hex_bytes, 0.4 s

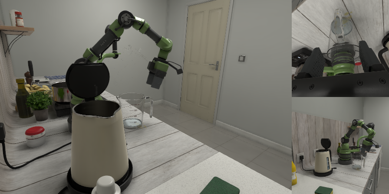R 37 160 779, -30 95 -8, 26 0 -97, 70. Camera 359, 1 28 96, 100 -2 0

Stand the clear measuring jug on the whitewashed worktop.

done
